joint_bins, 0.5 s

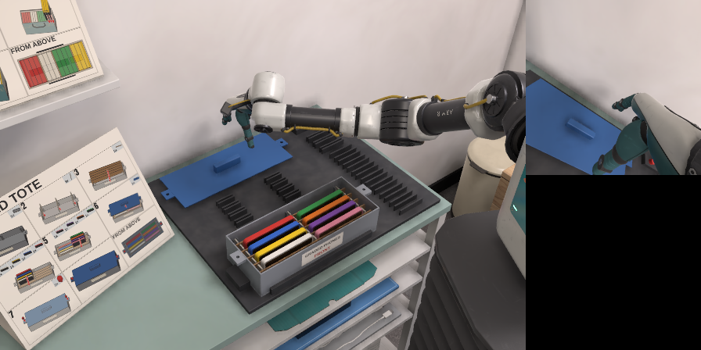R joints 16 48 67 12 -63 55, 436 -690 140, 2 -7 -100, 43 -90 7, 96, tips 15 -12 123, 23 102 126, 6 106 125, -10 40 66, -22 39 60. Torso joints 435. Base. Camera 551 560 1106, -11 -74 -67, -99 15 -1

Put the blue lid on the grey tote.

127 128 129 128 128 128 255 128 128 128 128 128 128 128 128 128 128 128 128 128 128 128 128 147 123 130
